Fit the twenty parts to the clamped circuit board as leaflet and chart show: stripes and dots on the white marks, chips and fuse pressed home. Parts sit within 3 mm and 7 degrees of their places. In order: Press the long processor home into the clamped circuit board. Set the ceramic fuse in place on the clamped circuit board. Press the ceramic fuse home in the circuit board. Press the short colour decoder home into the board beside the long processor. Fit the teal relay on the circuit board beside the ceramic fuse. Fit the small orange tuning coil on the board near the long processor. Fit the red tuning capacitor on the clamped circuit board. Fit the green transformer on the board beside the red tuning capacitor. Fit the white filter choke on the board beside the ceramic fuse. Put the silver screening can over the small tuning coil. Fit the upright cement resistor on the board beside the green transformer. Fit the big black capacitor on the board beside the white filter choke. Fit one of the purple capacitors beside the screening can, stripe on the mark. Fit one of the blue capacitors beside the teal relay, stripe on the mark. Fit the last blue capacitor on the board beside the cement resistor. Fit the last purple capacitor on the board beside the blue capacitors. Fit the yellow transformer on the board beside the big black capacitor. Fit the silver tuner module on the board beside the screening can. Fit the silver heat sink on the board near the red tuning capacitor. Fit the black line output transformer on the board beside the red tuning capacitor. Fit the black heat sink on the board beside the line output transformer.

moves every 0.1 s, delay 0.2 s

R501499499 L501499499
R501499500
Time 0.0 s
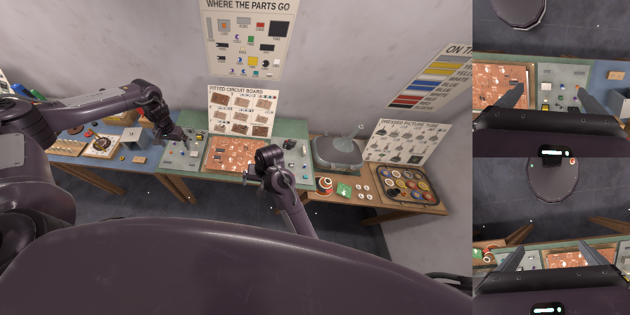C559 R523652311500600500401500515110e556623230 L428653360500600500401500516110e393556301

R500498503502498500500 L501499498
R500495508505495499500
R499491514508491497500
R498487520511488496500
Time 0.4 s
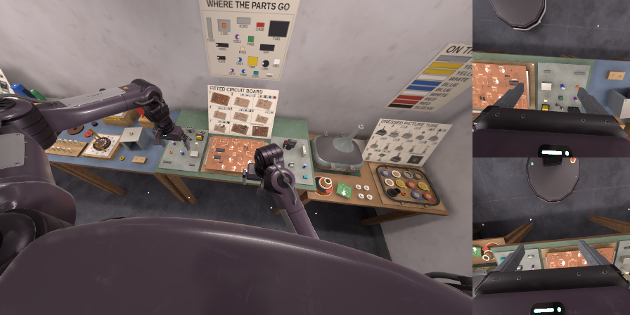C559 R522651312500600502401500513110e556623231 L428653359500600500401500516110e393556301

R496483525514485496500
R495479528516481494500
R492476530518478493500
R489473531519475491500
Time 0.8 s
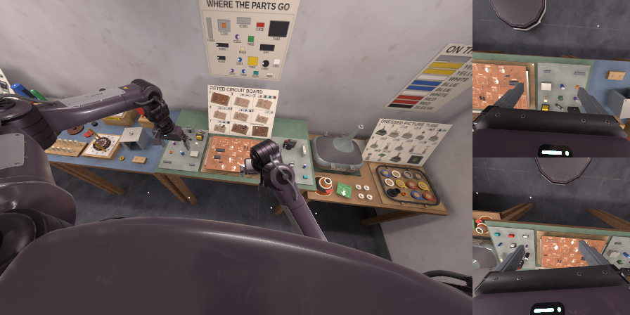C559 R520644324505597524401508489110e563622238 L428653359500600500401500516110e393556301

R486470531521472489500
R483468528521469488500
R481469524520467486500
R479472519520465483500
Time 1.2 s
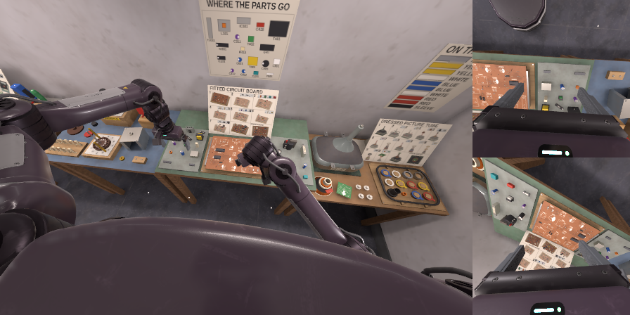C559 R514631338504584554416532456110e574618250 L428653359500600500401500516110e393556301

R480476512519464481500
R483483506516463480500
R487490501514463478500
R494498495512464476500
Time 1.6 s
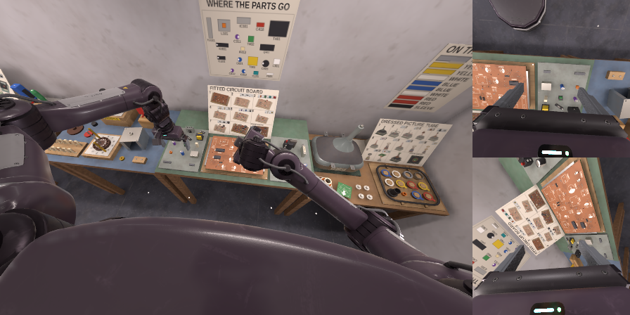C559 R506622344492568573456563436110e585609261 L428653359500600500401500516110e393556301

R503506491509465474500e530462516
R513513488505466473500e529460512
R524517485502469473500e528458507
R535521483499472473500e527456503
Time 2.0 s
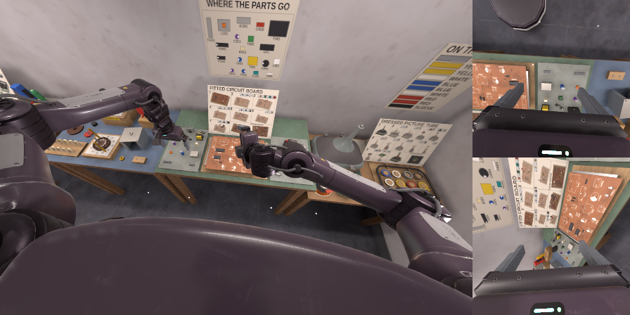C559 R505622342476563574520578440110e599593270 L428653359500600500401500516110e393555301

R544522481495474474500e525457499
R552521479492477475500e523459495
R558518477491481477500e521459491
R561514475489484480500e520462486
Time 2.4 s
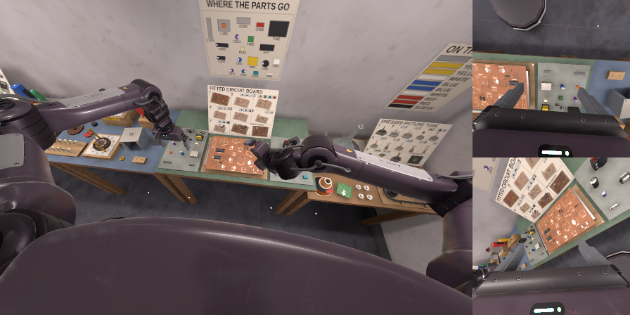C559 R524633334477578558575552460110e614570270 L428653359500600500401500516110e392556301

R561510472487487482500e517467484
R559507469486489484500e514471483
R555504467486491487500e511474481
R549501467486493490500e510478481
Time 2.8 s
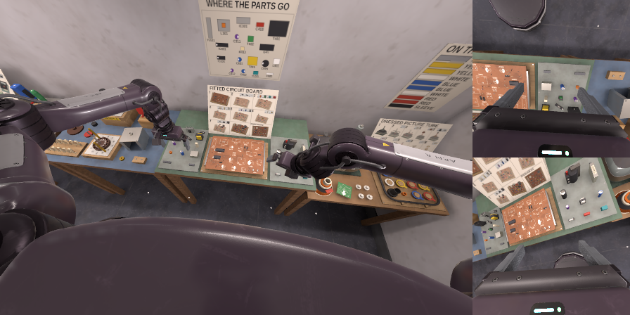C559 R547637323488590541592526471110e620557264 L428653359500600500401500516110e392555301

R543498467486495492500e508483483
R536497468487497495500e506487484
R529496470488498496500e505490484
R523496472490498497500e504494486
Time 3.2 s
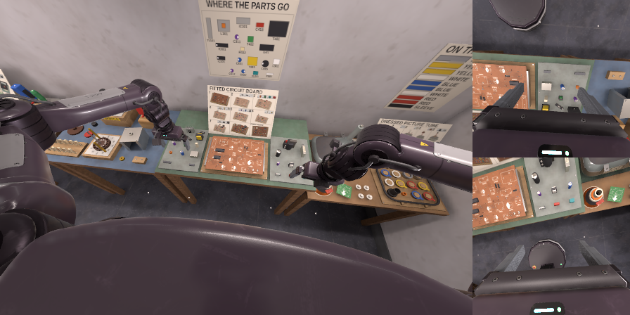C559 R568638309498598520597507477110e625548254 L428653359500600500401500516110e392556301

R518496475491498499500e503493488
R514496479492499500500e502494491
R510497484494500500500
R506498488496500499500
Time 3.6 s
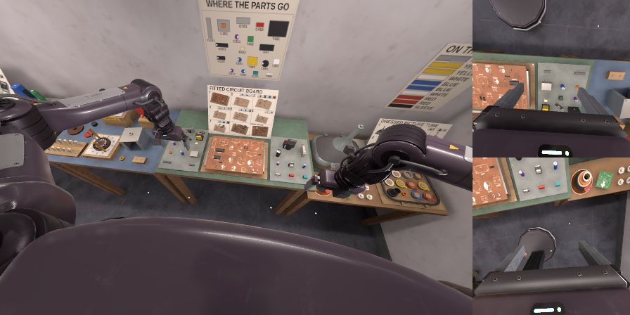C559 R577636298500600505598501479110e628544246 L428653359500600500401500516110e392556301

R503498492
R501499497499500500500
hold
hold
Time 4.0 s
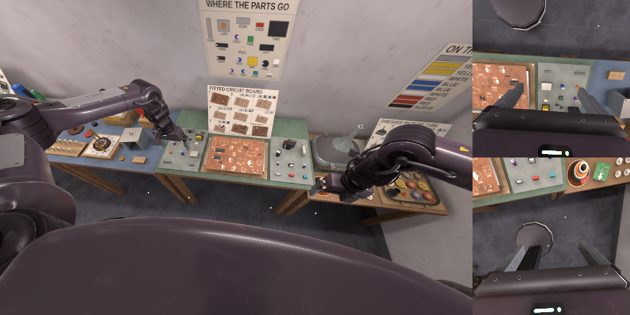C559 R580635293500600500598500479110e628544243 L428653359500600500401500516110e392556301

hold
hold
R500499498
R500499497
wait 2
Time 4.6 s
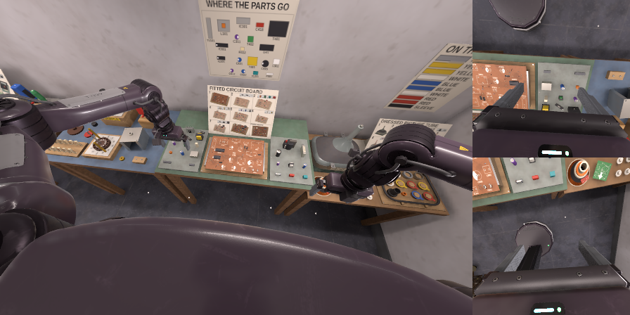C559 R580636293500600500598500479110e628544243 L428653359500600500401500516110e392556301

L500499499
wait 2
L500498499500502500500
L501497499500504500460
L503495499500511500460
L505494499500520500460
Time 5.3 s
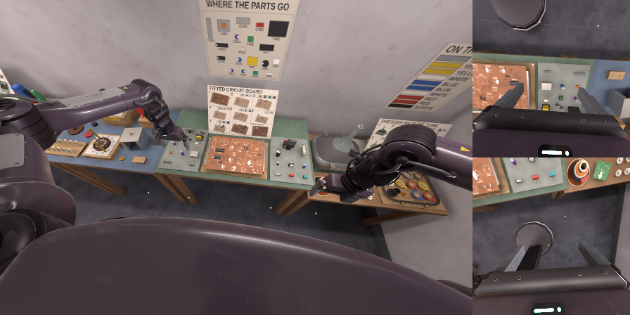C559 R580635293500600500598500479110e628544243 L428653360500600500401500517110e392555301

L507493500500527500460
L508492501500531500460
L508491501501533500460
L508491500501533500460
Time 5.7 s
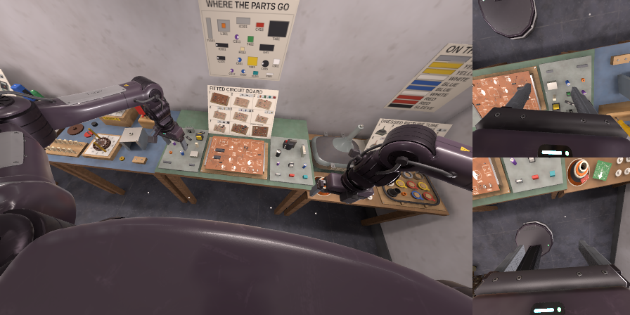C559 R580635293500600500598500479110e628544243 L430651360500600500410500543074e393554302

L508491500500533500460e507492507
L509490500500533500470e508491509
L509490501500533500500e508492507
L508490501500533500500e507493507
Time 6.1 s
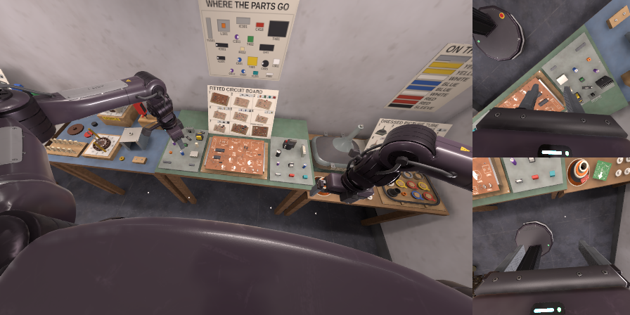C559 R580635293500600500598500479110e628544243 L434646361500600500448500585036e395550304

L507490500500533500500e507493505
L508490500500533500500e506493506
L508490500500533500500e508491506
L508490500500533500500e508492506
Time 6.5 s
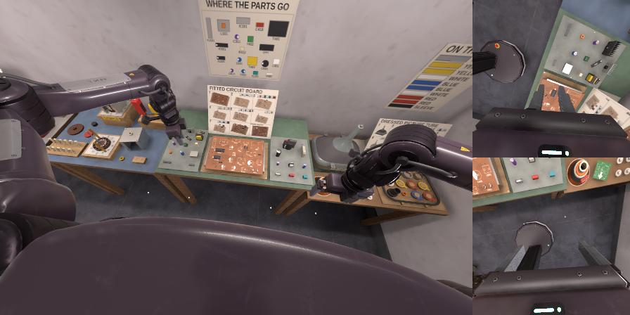C559 R580635293500600500598500479110e628544243 L437643361500600500490500599027e396548305

L508491501501532500500
L508492500500531500500
L506492499500527500500
L505492500500521500500
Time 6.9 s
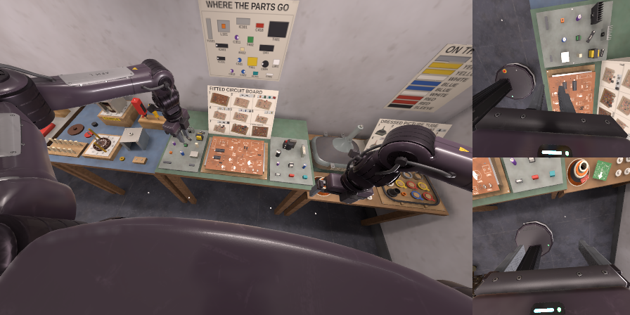C559 R580636293500600500598500479110e628544243 L441639362500600500545500590027e399544307

L503494500500514500500
L501495499500507500500
hold
L499498499
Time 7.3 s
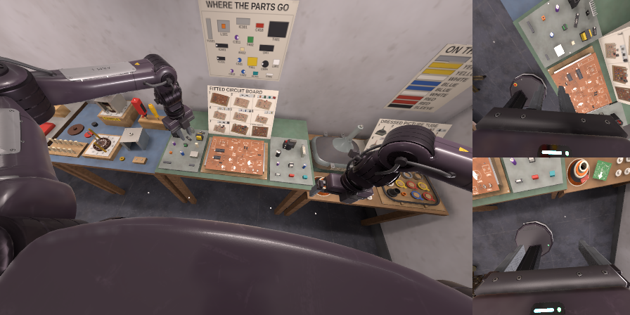C559 R580636293500600500598500479110e628544243 L444637363500600500567500574027e400543308

hold
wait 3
L500499498
L500498497
hold
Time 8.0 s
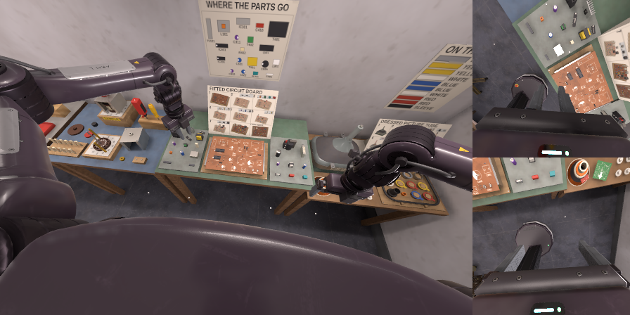C559 R580636293500600500598500479110e628544243 L444636363500600500568500573027e400542308

hold
hold
B501501500
B506503500
R499499499 L499500499 B514508501
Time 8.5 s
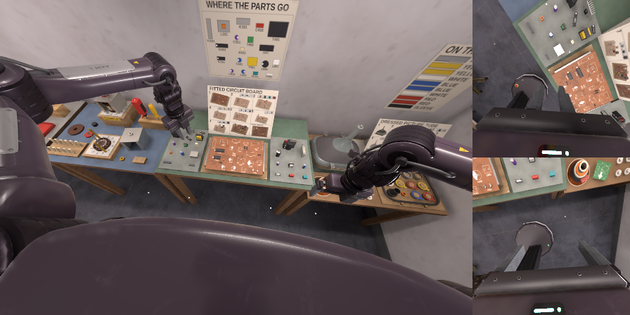C559 R580636293500600500598500479110e628544243 L444636362500600500568500573027e400542308

B523512502
B530516502
B536519503
B540522503
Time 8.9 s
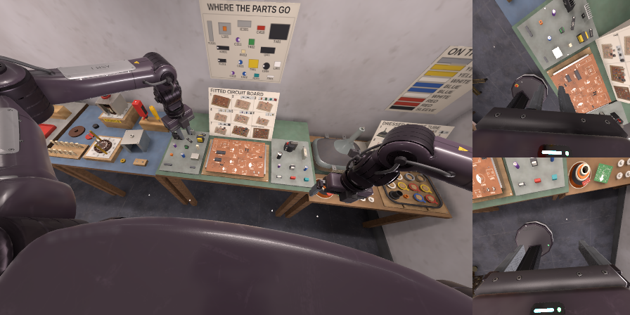C558 R580636294500600500598500479110e627544248 L443635364500600500568500573027e399542312

B543524503
B544524503
B543523503
B540522503
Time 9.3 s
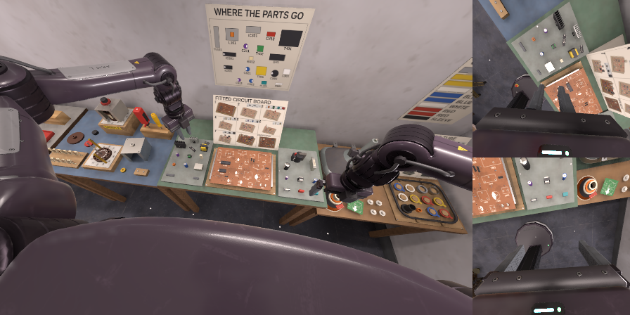C559 R580636293500600500598500479110e627544245 L444636362500600500568500573027e399542310

B536520503
B531517502
B525513501
B517509501
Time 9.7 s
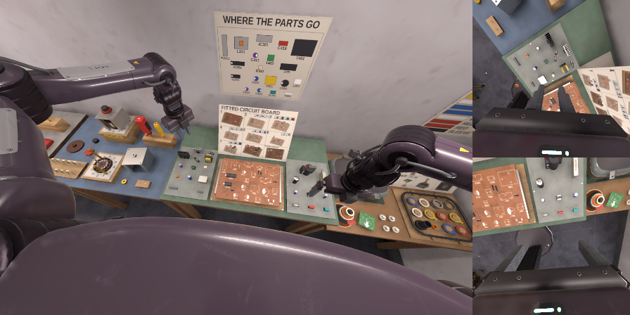C559 R580636292500600499598500479110e628544243 L444636362500600500568500573027e399542308

B509505501
hold
hold
hold
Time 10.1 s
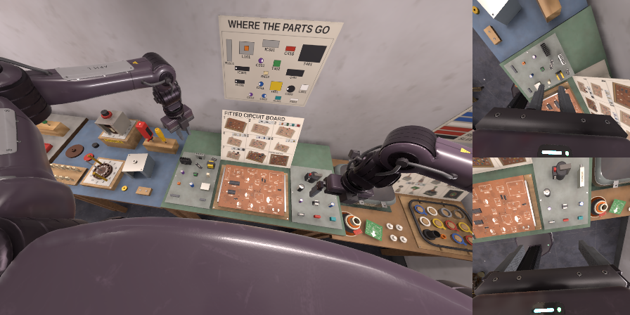C559 R580636292500600499598500479110e629544241 L444636361500600500568500573027e400542305

hold
hold
hold
hold
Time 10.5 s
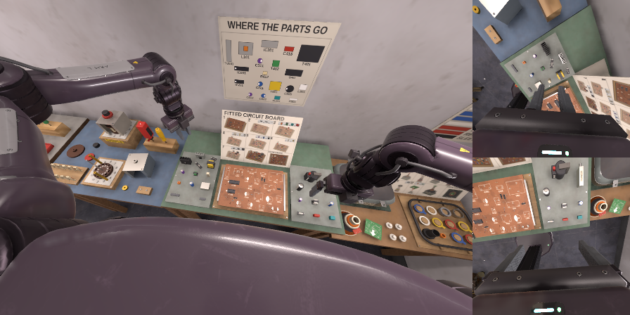C559 R580636293500600500598500479110e628544244 L443635362500600500568500573027e399542308

hold
hold
hold
R500501499 L500501499
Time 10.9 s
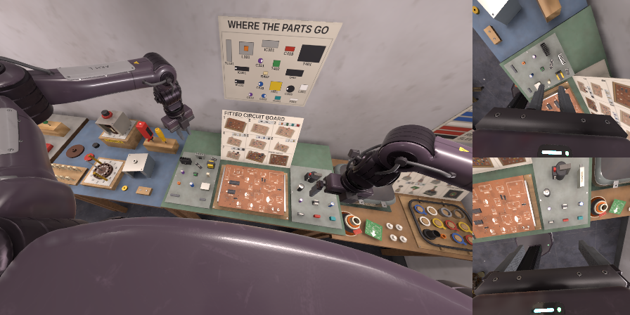C559 R580636293500600500598500479110e628544242 L444636362500600500568500573027e400542307

R500505500e499504504 L500505500e503506502
R500510500e499510503 L500510499e503511502
R499514499e500516502 L499515499e503517502
R499518498e500519503 L499519499e503520502
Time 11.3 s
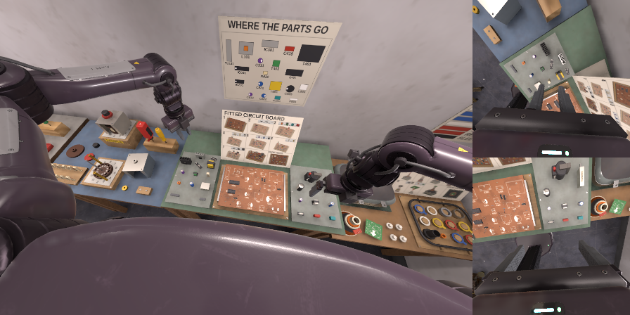C559 R580636293500600500598500479110e628544243 L444636362500600500568500573027e400543308

R500524498e499520504 L499523498e503521502
R500525499e499521504 L500524498e503522502
R500522499e499522503 L500523498e503523502
R500520499e499521502 L500520499e503523502
